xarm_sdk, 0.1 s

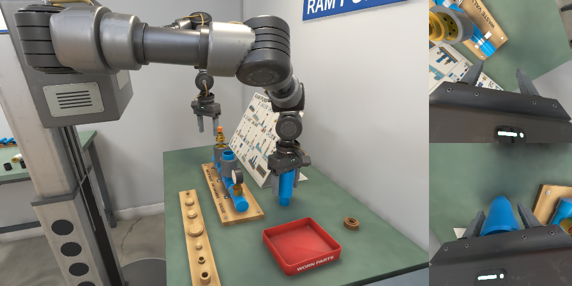R 581 -197 61, 0 0 -100, -96 -29 0, 71. L 406 142 161, 0 0 -100, -60 80 0, 71. Base. Camera 252 -779 491, 17 91 -38, 97 -21 -6
right.set_servo_cartesian([581.1, -197.1, 61.2, 179.7, 0.0, -73.2])
right.set_gripper_position(552)
left.set_servo_cartesian([406.4, 142.5, 160.8, 179.8, 0.1, -143.4])
left.set_gripper_position(549)
base.move(0.0, 0.0, 0.0)

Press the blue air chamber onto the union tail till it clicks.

right.set_servo_cartesian([581.2, -196.8, 60.2, 179.9, 0.0, -73.2])
left.set_servo_cartesian([406.4, 142.6, 160.6, 179.8, 0.1, -143.4])
